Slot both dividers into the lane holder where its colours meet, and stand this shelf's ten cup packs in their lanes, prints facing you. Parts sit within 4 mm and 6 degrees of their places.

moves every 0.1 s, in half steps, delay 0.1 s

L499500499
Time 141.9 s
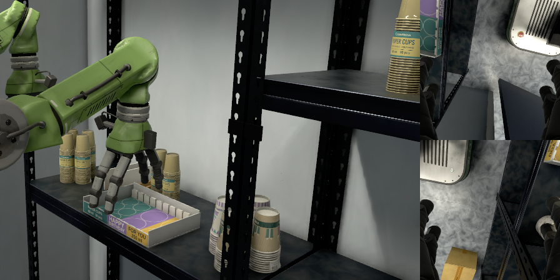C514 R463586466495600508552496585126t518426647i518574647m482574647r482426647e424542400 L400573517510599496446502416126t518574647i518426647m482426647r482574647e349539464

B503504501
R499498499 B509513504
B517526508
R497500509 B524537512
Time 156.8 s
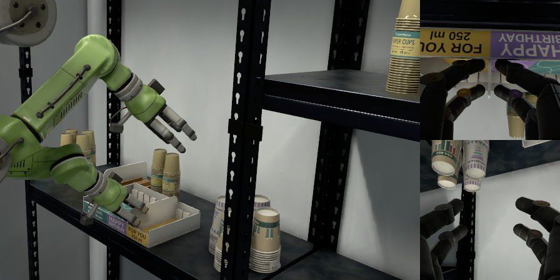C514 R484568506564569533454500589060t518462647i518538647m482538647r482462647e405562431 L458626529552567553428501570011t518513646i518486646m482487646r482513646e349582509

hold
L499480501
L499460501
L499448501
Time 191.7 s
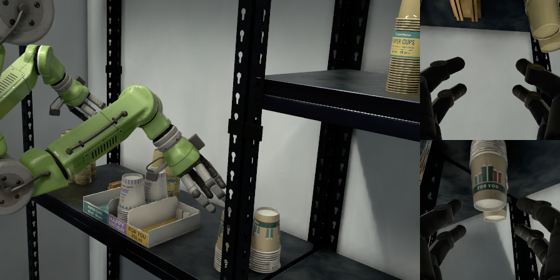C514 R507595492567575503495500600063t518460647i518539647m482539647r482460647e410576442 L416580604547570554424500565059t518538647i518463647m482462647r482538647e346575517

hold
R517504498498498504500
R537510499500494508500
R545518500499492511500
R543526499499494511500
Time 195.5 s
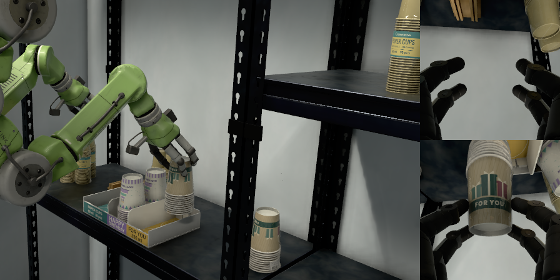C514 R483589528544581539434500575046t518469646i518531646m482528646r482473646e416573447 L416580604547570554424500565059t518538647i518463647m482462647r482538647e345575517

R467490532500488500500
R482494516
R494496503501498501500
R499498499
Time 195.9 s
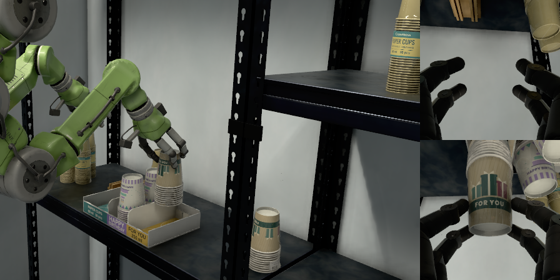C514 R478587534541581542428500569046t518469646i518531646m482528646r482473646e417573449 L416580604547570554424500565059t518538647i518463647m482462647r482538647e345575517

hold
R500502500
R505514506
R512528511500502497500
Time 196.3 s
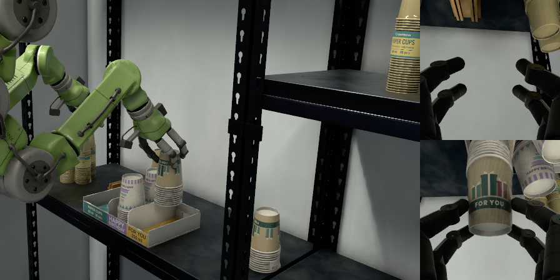C514 R478589535540581543427500569046t518469646i518531646m482528646r482473646e417573449 L416580603547570554424500565059t518538647i518463647m482462647r482538647e345575517

R514540512
R509546510501500499500
R507548507501500499500
R504546504
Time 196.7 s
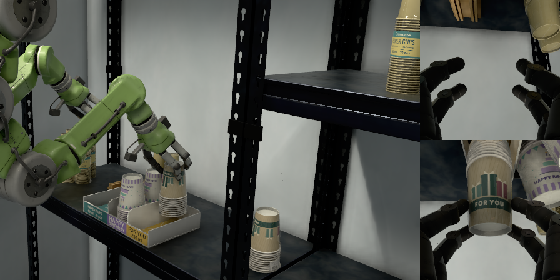C514 R480597537542580543428500569046t518469646i518531646m482528646r482473646e418575449 L416580604547570554424500565059t518538647i518463647m482462647r482538647e345575517

R504538504
R507530505
R507522505
R503518503
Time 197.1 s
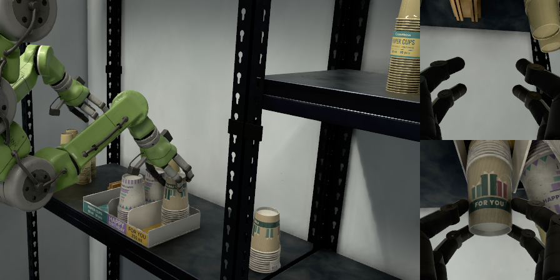C514 R482605539542580543428500570046t518469646i518531646m482528646r482473646e417577449 L416580603547570554424500565059t518538647i518463647m482462647r482538647e345575517

hold
R499502499
hold
hold
Rt500502500i500497500m500498500r500502500
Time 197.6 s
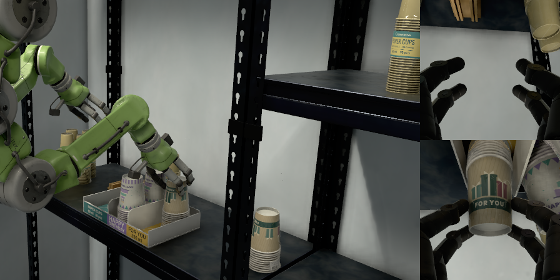C514 R482607539542580543428500569049t518468646i518532646m482529646r482471647e417577449 L416580604547570554424500565059t518538647i518463647m482462647r482538647e345575517

Rt500499500i500500501m500499500r500500501
Ri500501500m500501500r500499500
Rt500498500i500502500m500502500r500498500
Rt500498500i500502500m500503500
Rt500497500i500503500m500503500r500497500
hold
Rt500499500m500503500r500497500
Rm500503500r500496500
Rm500503500
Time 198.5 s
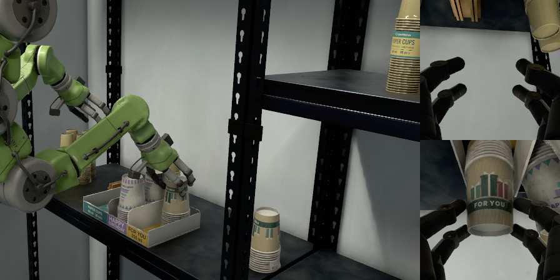C514 R482607539542580543428500569054t518465646i518535646m482533646r482468647e417577449 L416580604547570554424500565059t518538647i518463647m482462647r482538647e345575517

Rt500499500
hold
Rr500499500
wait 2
R499478499
R500458497
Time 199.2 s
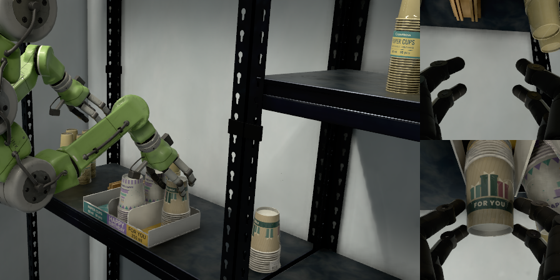C514 R482607539542580543428500569055t518464646i518535646m482535646r482465647e417577449 L416580604547570554424500565059t518538647i518463647m482462647r482538647e345575517

R502450493
R508450485500502500500t500497500i500503500m500504500r500497500
R526454463500516497500t500496500i500504500m500505500r500495500
R544464441502530496500i500504500
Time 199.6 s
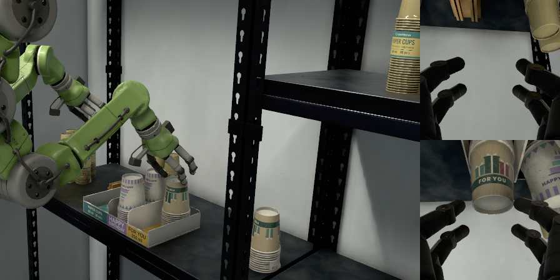C514 R484596537543580542429501571058t518463646i518537646m482537646r482464647e418575450 L416580604547570554424500565059t518538647i518463647m482462647r482538647e345575517

R559476428502536496500
R569488421502540496500
R575494422503540494500
R578502422503538494500
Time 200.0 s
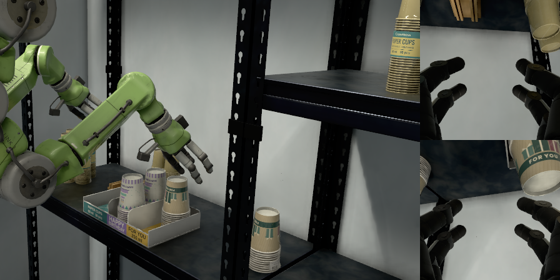C514 R495592523554578532448501585063t518461646i518539646m482539646r482460647e417575449 L416580603547570554424500565059t518538647i518463647m482462647r482538647e345575517

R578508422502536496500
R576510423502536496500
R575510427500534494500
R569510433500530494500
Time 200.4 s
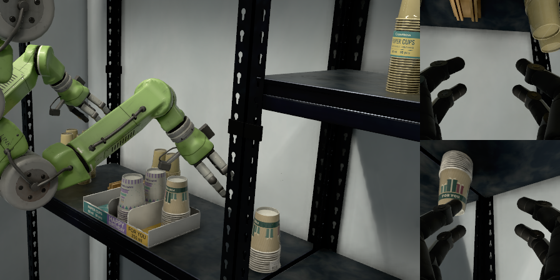C514 R512593506562576518472500596063t518461646i518540646m482539646r482460647e419576450 L416580604547570554424500565059t518538647i518463647m482462647r482538647e345575517

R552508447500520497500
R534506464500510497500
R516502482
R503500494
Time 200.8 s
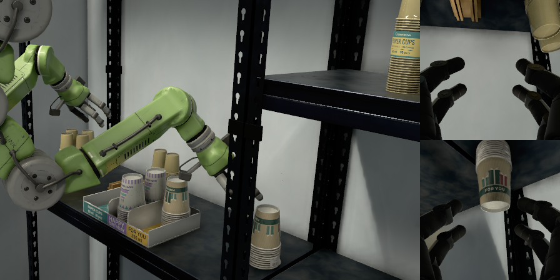C514 R524595495566574509487500599063t518461646i518540646m482539646r482460647e422577451 L416580603547570554424500565059t518538647i518463647m482462647r482538647e345575517

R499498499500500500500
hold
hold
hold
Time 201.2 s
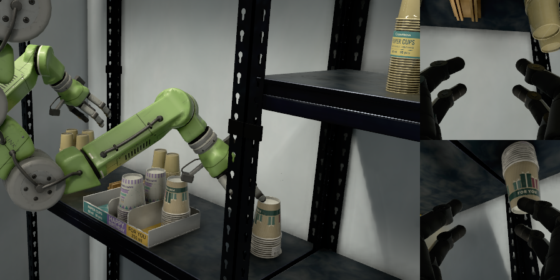C514 R525595494566574508487500599063t518461646i518540646m482539646r482460647e422577451 L416580603547570554424500565059t518538647i518463647m482462647r482538647e345575517

R502500517
R508500536
R514498555
R518498565
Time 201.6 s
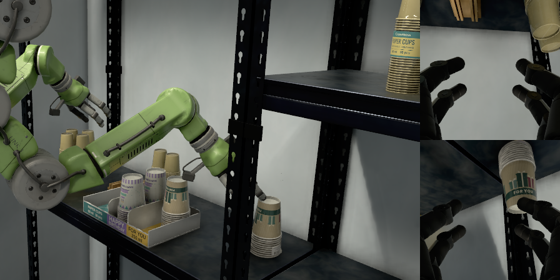C514 R526595498566574509487500599063t518461646i518540646m482539646r482460647e424576453 L416580603547570554424500565059t518538647i518463647m482462647r482538647e345575517

R514498557
R508498539500500500500
R502498517
hold
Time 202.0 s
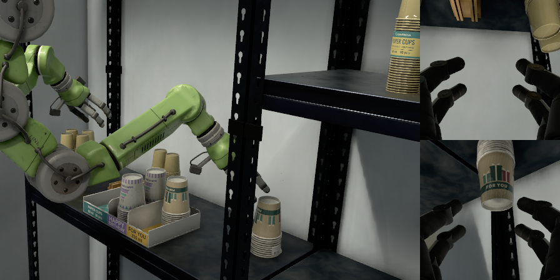C514 R529596510566574508488500599063t518461646i518540646m482539646r482460647e431575459 L416580604547570554424500565059t518538647i518463647m482462647r482538647e345575517

R499498499
hold
R503500500
R517504504500498506500
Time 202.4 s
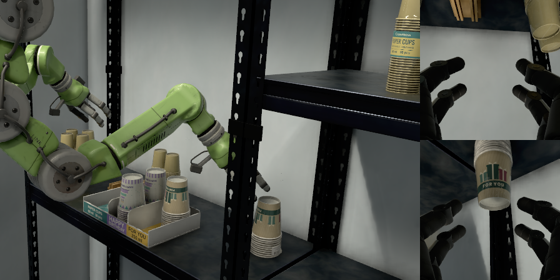C514 R529595510566574508488500599063t518461646i518540646m482539646r482460647e431575460 L416580603547570554424500565059t518538647i518463647m482462647r482538647e345575517

R532510509498494510500
R539518511499492511500
R536530510499494511500
R524536505
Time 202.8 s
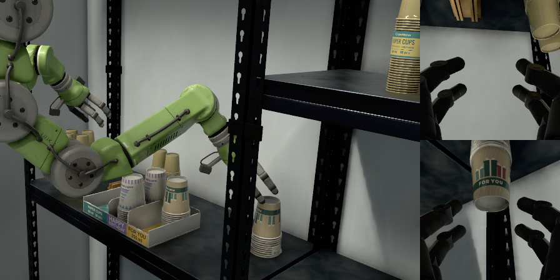C514 R536599512561579510484500599063t518461646i518540646m482539646r482460647e439573464 L416580604547570554424500565059t518538647i518463647m482462647r482538647e345575517

R510538502
R500534500
R499524499
R499512499
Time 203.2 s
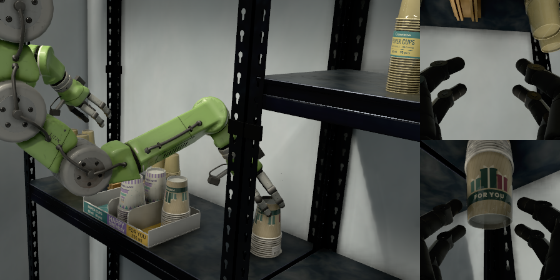C514 R539606513559580510483500599063t518461646i518540646m482539646r482460647e440574464 L416580603547570554424500565059t518538647i518463647m482462647r482538647e345575517

hold
hold
Rt500503500i500497500m500497500r500503500
Rt500505500i500495500m500495500r500505500
Rr500505500
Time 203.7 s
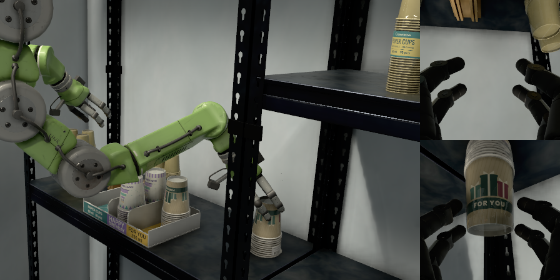C514 R539608513559580510483500599062t518461646i518539646m482539646r482461647e440574464 L416580603547570554424500565059t518538647i518463647m482462647r482538647e345575517

Rt500504500i500495500m500495500r500505500
Rt500504500i500495500m500495500r500505500
Rt500504500i500495500r500505500
Rt500499500i500500501m500496500r500505500
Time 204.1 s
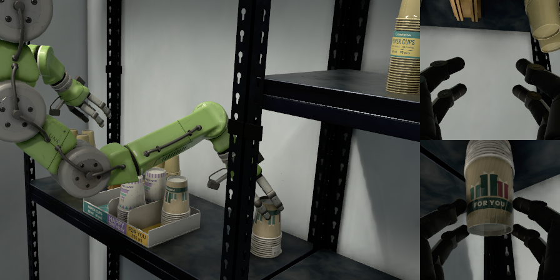C514 R539608513559580510483500599051t518466646i518534646m482533646r482467647e440574464 L416580603547570554424500565059t518538647i518463647m482462647r482538647e345575517

Rm500496500r500505500
Rm500496501r500505500
Rt500502500i500496499m500498500r500503499
Rt500506500i500491498m500494499r500507498
hold
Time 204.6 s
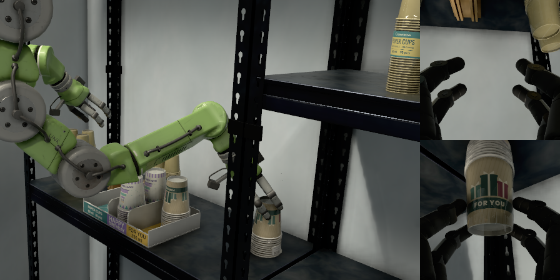C514 R539608513559580510483500599052t518466646i518534647m482530647r482471647e440574464 L416580603547570554424500565059t518538647i518463647m482462647r482538647e345575517

hold
Rt500503499
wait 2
R486488499500498500500
R469476501
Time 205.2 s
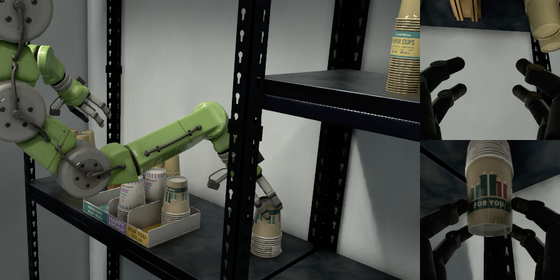C514 R539608513559580510483500599048t518468646i518531647m482528646r482472646e440574464 L416580603547570554424500565059t518538647i518463647m482462647r482538647e345575517

R440468503500490500500
R415466504500480500500
R399466505500476500500
R396466505500474500500
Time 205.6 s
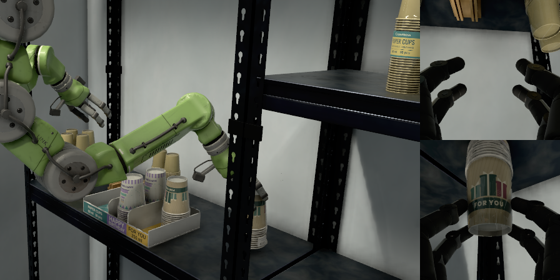C514 R527602514558580515476500597047t518468646i518531646m482528646r482472646e432575460 L416580604547570554424500565059t518538647i518463647m482462647r482538647e345575517

R395468506499470501500
R393470507500470503500
R392472509500470503500
R392474509499470501500i500495499
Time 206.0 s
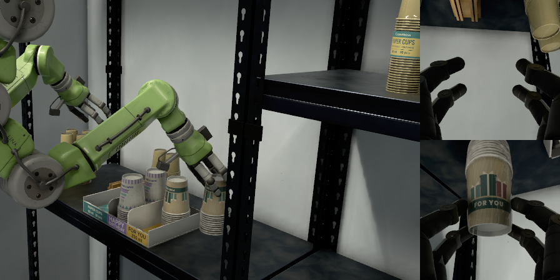C514 R504596515554580526456500590047t518468646i518531646m482528646r482472646e419576450 L416580603547570554424500565059t518538647i518463647m482462647r482538647e345575517

R392476511499470501500
R393476513501470501500
R396480513501472501500
R405482511500474503500
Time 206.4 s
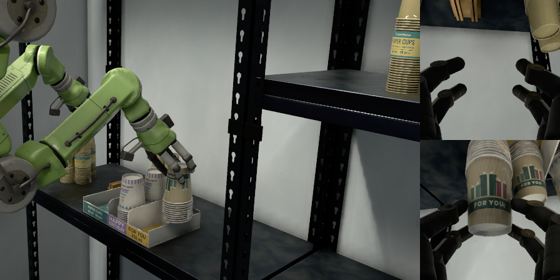C514 R481590518547580537438500578047t518468646i518531646m482528646r482472646e411574440 L416580603547570554424500565059t518538647i518463647m482462647r482538647e345575517

R427488509500482503500
R452492506
R474496504500496500500
R491498502500498500500
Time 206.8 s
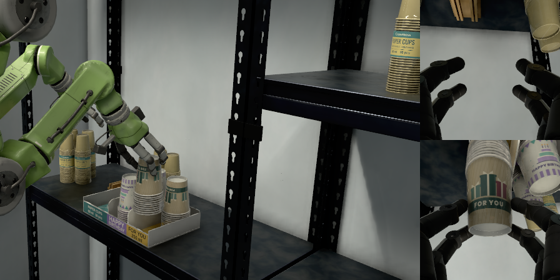C514 R465587520541581542429500570047t518468646i518531646m482528646r482472646e409573433 L416580603547570554424500565059t518538647i518463647m482462647r482538647e345575517

hold
hold
R507506507
R516516515501500499500
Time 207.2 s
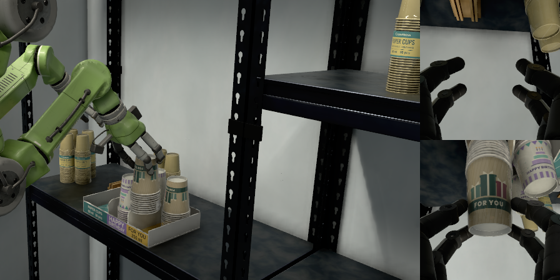C514 R464588521541581542428500570047t518468646i518531646m482528646r482472646e409573433 L416580604547570554424500565059t518538647i518463647m482462647r482538647e345575517

R519524518
R518530516501502499500t500503499
R511530509
R504528504
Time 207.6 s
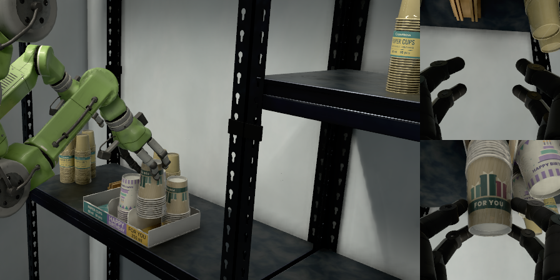C514 R468593524542580542429500570047t518468646i518531646m482528646r482472646e410575436 L416580604547570554424500565059t518538647i518463647m482462647r482538647e345575517

R501524501t500503500
R500522500
R500520500
R499522499
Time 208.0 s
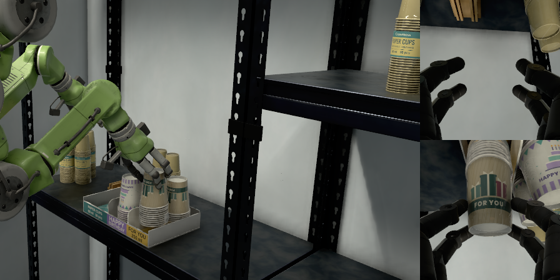C514 R469598525542580542429500570047t518469646i518531646m482528646r482473646e410576435 L416580603547570554424500565059t518538647i518463647m482462647r482538647e345575517

R497524497
R497526497
R497524497
R497522497
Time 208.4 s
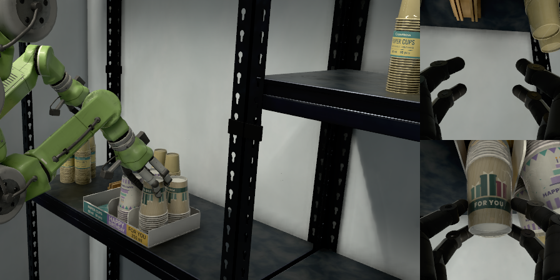C514 R469604525542580542429500570047t518469646i518531646m482528646r482473646e409577433 L416580604547570554424500565059t518538647i518463647m482462647r482538647e345575517

R497514497
R499504499
hold
hold
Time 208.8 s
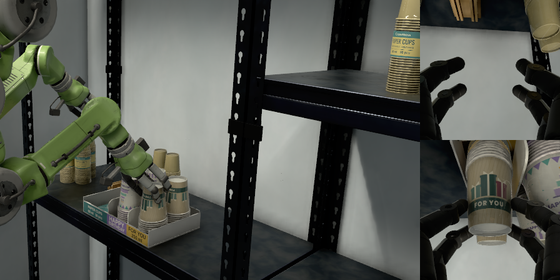C514 R469607525542580542429500570047t518468646i518531647m482528646r482472646e409577432 L416580604547570554424500565059t518538647i518463647m482462647r482538647e345575517

Rt500502500i500497500m500498500r500502500
Rt500499500i500499500m500499500r500501500
Ri500501500m500501500r500499500
Rt500498500i500502500m500502500r500498500
Rt500498500i500503500m500503500r500498500
Rt500497500i500503500m500503500r500497500
Ri500503500m500503500
Rt500499500i500501500m500504500r500496500
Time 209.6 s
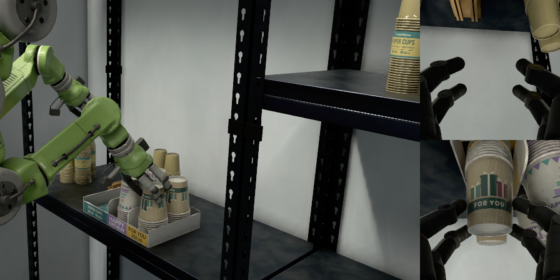C514 R469607525542580542429500570054t518465646i518535647m482532647r482469646e409577432 L416580604547570554424500565059t518538647i518463647m482462647r482538647e345575517

Rm500504500r500496500
hold
hold
hold
R499478499
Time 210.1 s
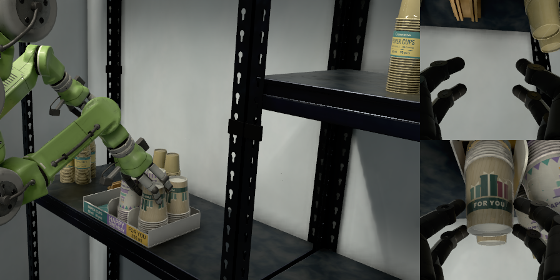C514 R469607525542580542429500570055t518464646i518535647m482535646r482465646e409577432 L416580604547570554424500565059t518538647i518463647m482462647r482538647e345575517

R500458500
R498448507
R495448518t500502500i500497500m500497500r500502500
R489450545499500501500t500508500i500492500m500492500r500508500
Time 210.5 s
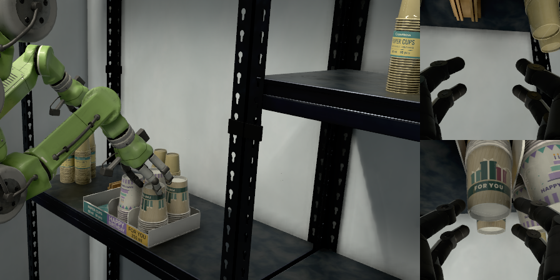C514 R469600526542580543429500570055t518464646i518535647m482535646r482465646e410576434 L416580603547570554424500565059t518538647i518463647m482462647r482538647e345575517

R482456573496500504500t500506500i500496500m500496500r500504500
R477466594494500505500t500504499i500493499m500494499r500507499
R475476603494500505500t500501500i500498500m500498500r500502500
R470482607495500507500t500504500i500495500m500496500r500504500
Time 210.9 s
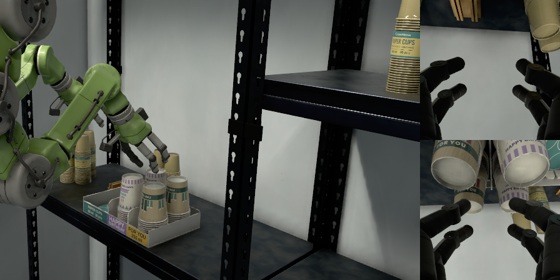C514 R465591543540583540429501570041t518471646i518528646m482529646r482472646e419574456 L416580603547570554424500565059t518538647i518463647m482462647r482538647e345575517

R470486605495500507500m500496501r500504501
R472490601497500506500t500504500m500496500
R474494594497500506500i500495499m500495499r500504499
R481496571i500499500m500499500r500501500
